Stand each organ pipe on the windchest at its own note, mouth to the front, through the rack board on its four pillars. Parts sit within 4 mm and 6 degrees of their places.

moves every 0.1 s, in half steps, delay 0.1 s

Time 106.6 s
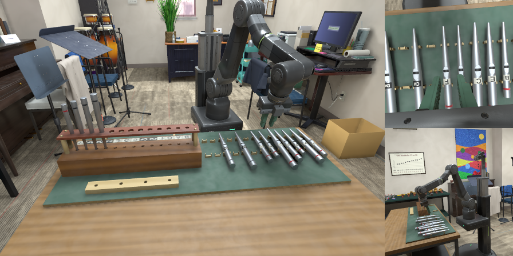C529 R577605444496595531599500512025e561507507

R593520505522502501500
R573514505520500500500
R553510504514500498500
R529504502508502499500
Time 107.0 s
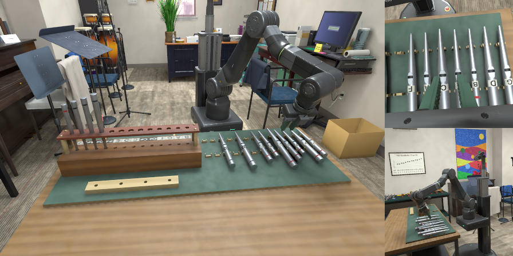C529 R598609445494588547599501511025e573517497

hold
hold
hold
hold
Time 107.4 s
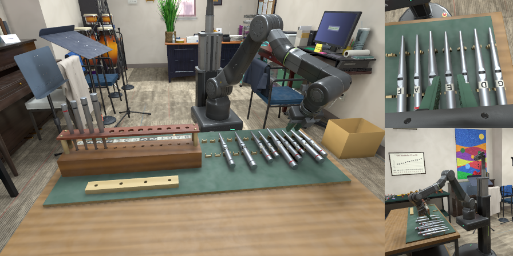C529 R601610445495587550599500511025e575519495

hold
R496498500
hold
hold
R498500502
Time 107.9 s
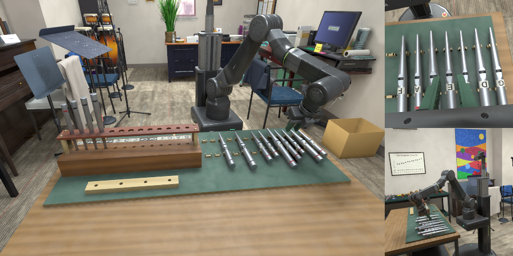C529 R601610445495587550599500510025e575519495

hold
hold
R498512500
R498528500
R498548502500500498500
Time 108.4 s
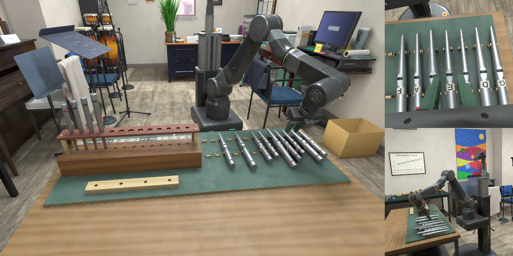C529 R601612445495587550599500510025e575519494

R498560502
R498560502
R500552502
R500542502
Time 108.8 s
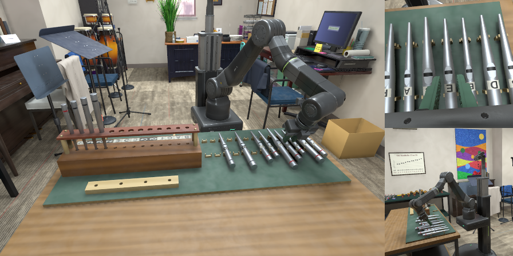C529 R601624445495587550599499510025e577523491

R498534502
R498518500
R498504500
hold
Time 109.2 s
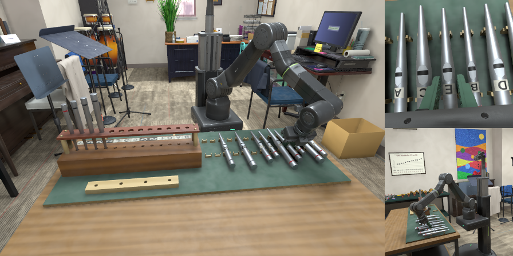C529 R601630445495587550599499510025e579526488

R498498502500500500485
hold
hold
hold
hold
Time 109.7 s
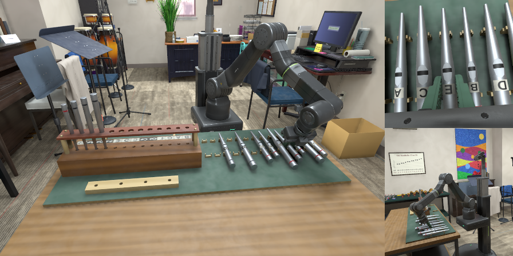C529 R601630445495587550599499510020e579526488

R498484500
R496468500
R482452498494500499500
R465444496490500497500
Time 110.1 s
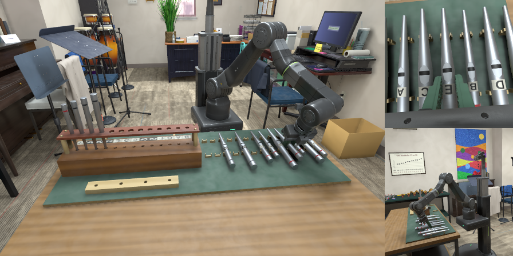C529 R601627445495587550599499510020e578525489

R443440493484500498500
R424442489478500499500
R414440489473502497500
R412440487473502497500
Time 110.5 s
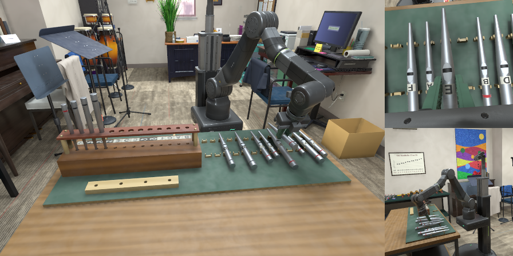C529 R590615443497592539599499510020e569514497

R412440487474500499500
R412440487474500499500
R412438487474500499500
R412438487474502499500
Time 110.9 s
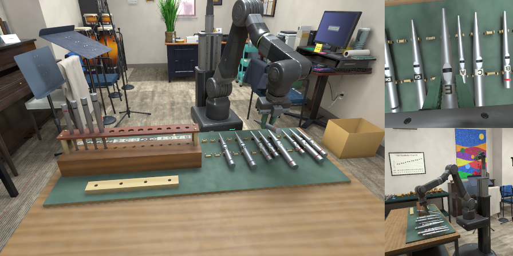C529 R571603440499598521600499510020e557504510

R412438487474502499500
R412438487471502498500
R412438487471500498500
R412438489474500499500
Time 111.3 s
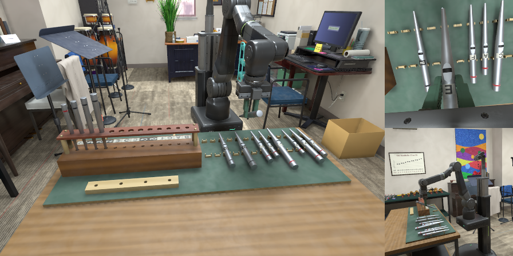C529 R552590436501600501600499509020e547498523

R412436487474502499500
R412436487474502499500
R412438487474502499500
R410442487472502499500
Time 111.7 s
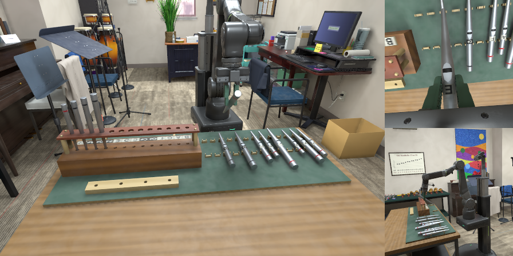C529 R533576433503598481600499508020e541495534

R405450486472502499500
R402458486472502499500
R398470487472502499500
R396480487472502499500
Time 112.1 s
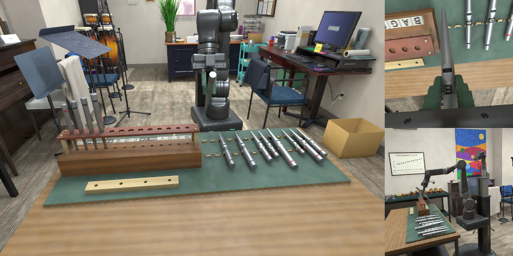C529 R513566430504592462600499507020e537494540

R394488487472502499500
R394494487474502499500
R394496487474502499500
R394496487474502499500
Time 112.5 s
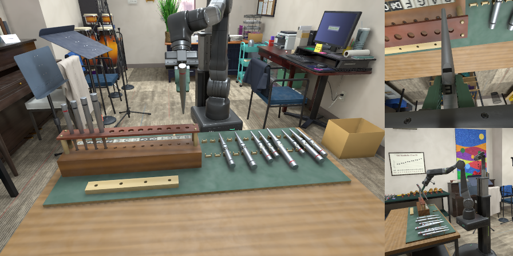C529 R490563427504583444600499507020e533494539

R394494489472502499500
R394494489472502499500
R396494489474502499500
R396494489474502499500
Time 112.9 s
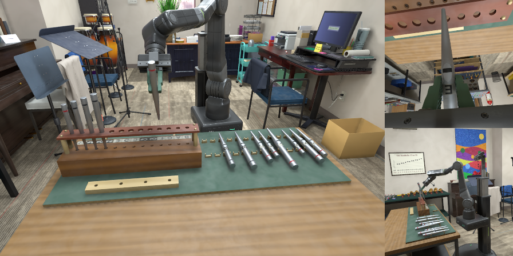C529 R467562424504570428600500506020e525496534

R396494489474502499500
R398494491474502501500
R408498491480502500500
R423504493488502499500
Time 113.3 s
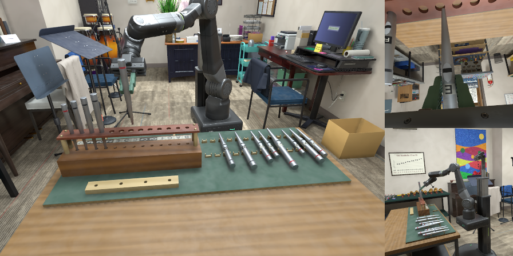C529 R444561421504555417600500504020e512500527

R441508495494500501500
R459508497
R480504498
R494500501
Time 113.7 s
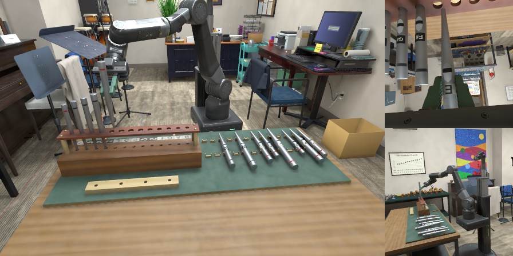C529 R430563420504550414600500504020e502504523

hold
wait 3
R504498501
R506498501
hold
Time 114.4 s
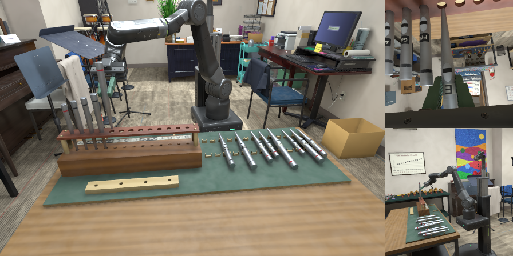C529 R429563420503550414600500504020e501505522

R504498501
hold
hold
R498506500498502498500
R494518499498504498500
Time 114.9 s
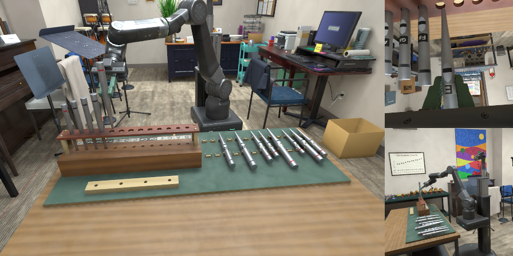C529 R430563420503550414600500504020e502505523

R494534499
R498544500500502500500
R502550502
R502550502
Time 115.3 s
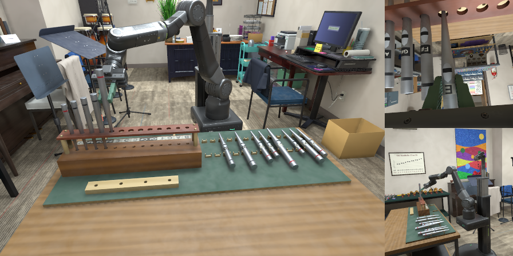C529 R429570419502549413600500502020e500506521

R500544502
R500538502
R502530502
R502524502
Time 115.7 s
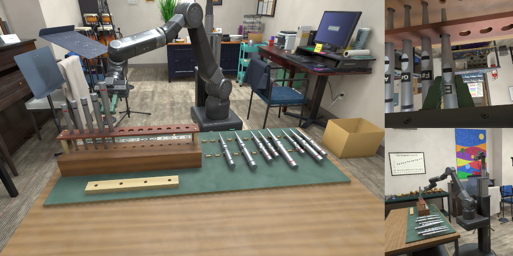C529 R429580419502549413600499502020e497508519

R502518502
R502514502
hold
hold
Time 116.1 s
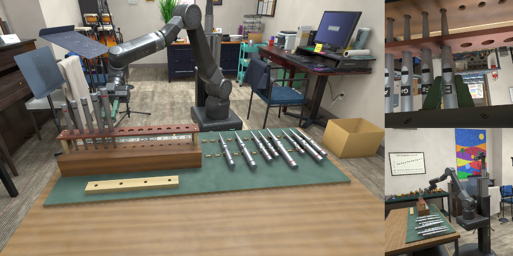C529 R429585419502550413600500502020e495509518

hold
R502500500500500500510
R502500500500500500504
R501498510
R501496526
R503492544
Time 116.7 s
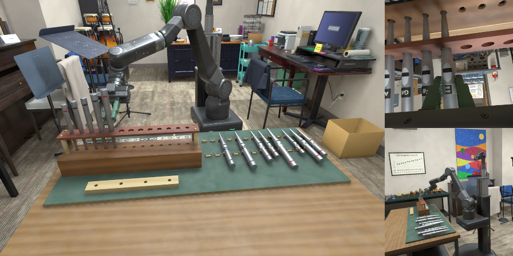C529 R429585421502549413600500502024e495509518

R507488556502500500500
R521490552506500499500
R541496535510500501500
R569504520516498502526
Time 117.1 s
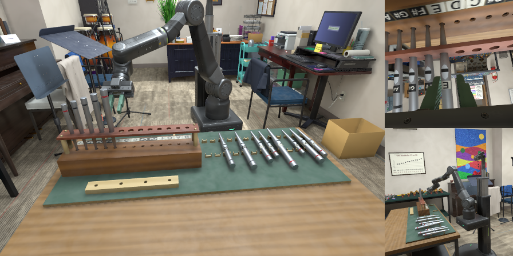C529 R431583431502552414600499502024e499505524

R590508513522498501500
R604510511526498501500
R608510511528498501500
R610510512528500501500
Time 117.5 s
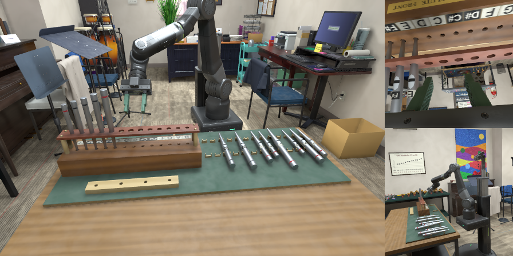C529 R451585434502565424600500503050e511500528

R611510514528500501500
R611508514528498501500
R608508513528498501500
R608510513528498501500
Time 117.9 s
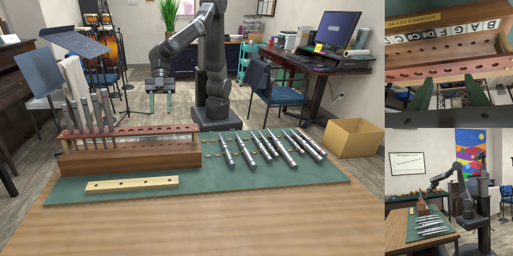C529 R474587436502579439600500504050e525496534

R611510514528498501500
R611508514528498501500
R609508515529498502500
R609508515528498501500
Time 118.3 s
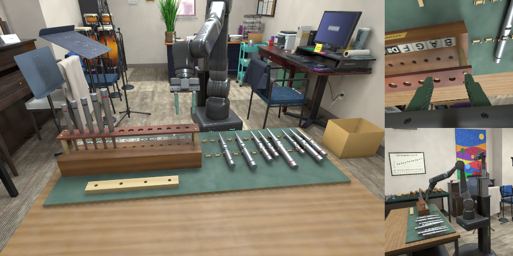C529 R497589439502590457600500505050e533494538

R609510515528500501500
R608512513528500501500
R608516511528498501500
R608516509528498501500
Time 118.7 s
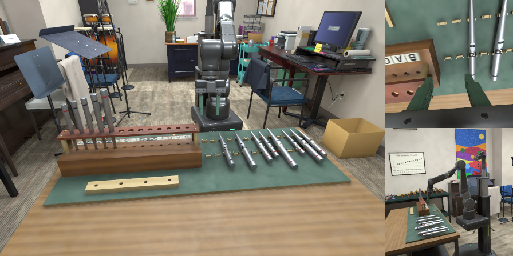C529 R520592442500597477600501505050e538494538

R608518507528498501500
R607520505526498499479
R608522507526498499500
R608520507528498501500
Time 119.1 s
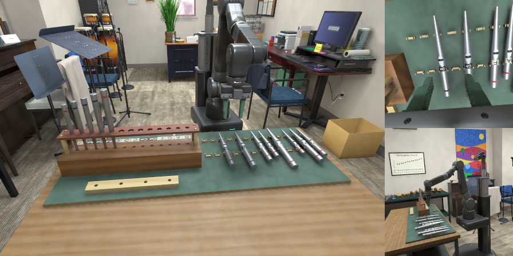C529 R543596443499600496600501507050e543496530

R607520505528498501500
R607520505528500499500
R606520507528500499500
R606518507528498501500
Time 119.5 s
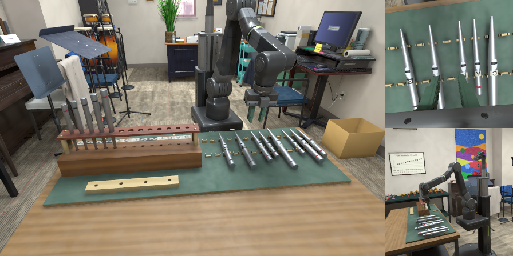C529 R566600445498599517600501507029e552500518

R607518505528498501500
R607518505528500501500
R606518507526500501500
R604516507526498501500
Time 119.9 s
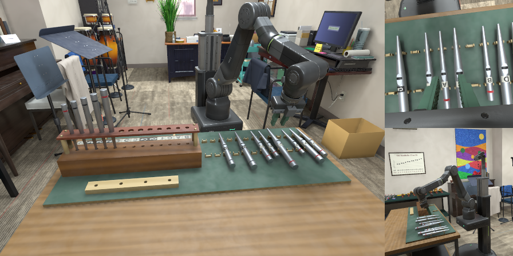C529 R589604445495593537600502509029e565508506

R604516507528498501500
R599516504526500501500
R589514505522500499500
R571510505518500500500
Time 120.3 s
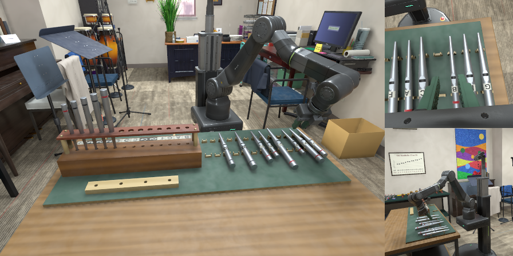C529 R611608446493584554600502510029e579520495

R549506504514500500500
R526504501508500499500
hold
R500498502
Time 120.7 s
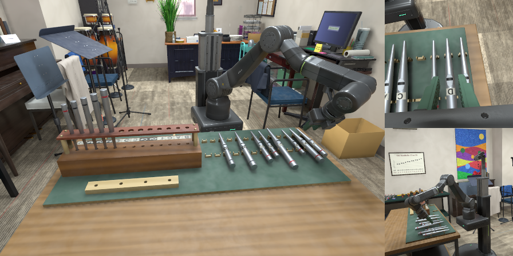C529 R620609447493579561599501510029e586529490

hold
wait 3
R494498501
R492498501
hold
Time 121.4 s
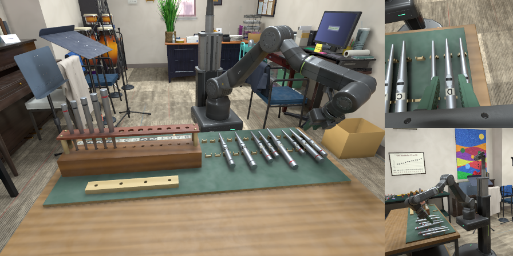C529 R620609447493579561599501510029e586529490

hold
hold
R498514500
R500530500
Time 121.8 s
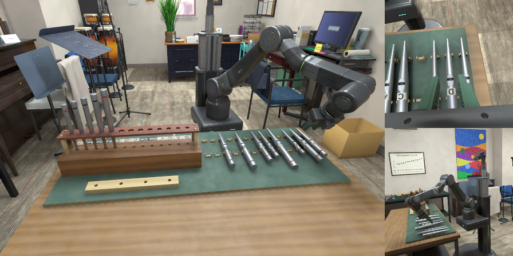C529 R620609447493579561599500510029e586528490

R500550500502500500500
R500562502
R498562502
R498552502
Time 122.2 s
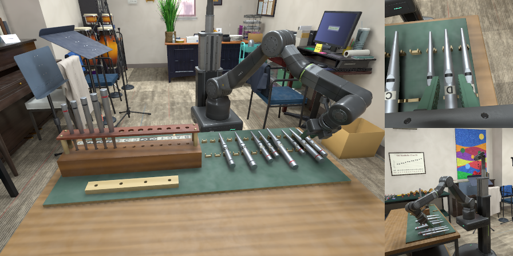C529 R620621447493579561599500510029e588532487

R498540500
R498530500
R498516502
hold
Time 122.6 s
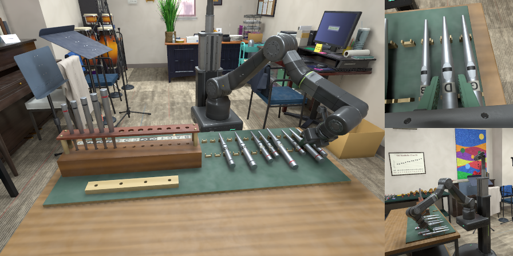C529 R620629447493579561599500510029e590536485

hold
R498498500500500498483
hold
R498498500500500500500
R498498502
